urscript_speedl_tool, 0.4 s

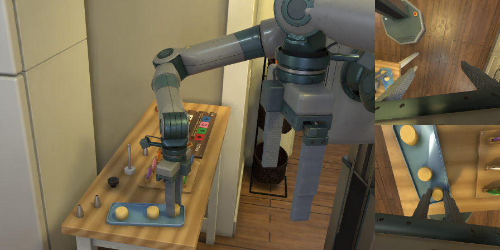R -19 717 974, 1 100 1, 41 -1 91, 32. L 153 334 518, 0 100 0, 11 0 -99, 128. Base. Camera 1548, 1 42 91, 100 -3 0

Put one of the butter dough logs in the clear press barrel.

speedl(in_tool([0.051, 0.129, -0.104, 0.01, 0.01, -0.18]), a=5) # right
rq_move(198) # right
speedl(in_tool([-0.001, 0.001, 0.001, 0.00, 0.00, 0.00]), a=5) # left
rq_move(0) # left
set_base([0.000, 0.000, 0.000])
